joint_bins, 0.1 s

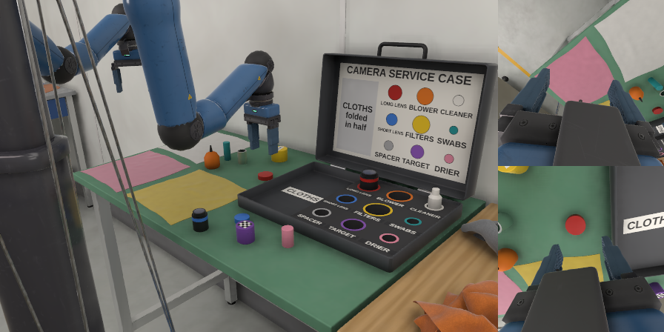R joints 30 0 112 -1 -112 13, 377 -392 98, -1 -1 -100, -68 -73 1, 64. L joints -18 42 74 0 -115 18, 623 38 231, 0 0 -100, 0 -100 0, 94. Torso joints 736. Base. Camera -799 -476 498, 93 10 -36, 9 -99 -6

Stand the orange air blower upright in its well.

116 129 127 128 128 140 177 128 128 128 128 128 128 255 128 128 128 128
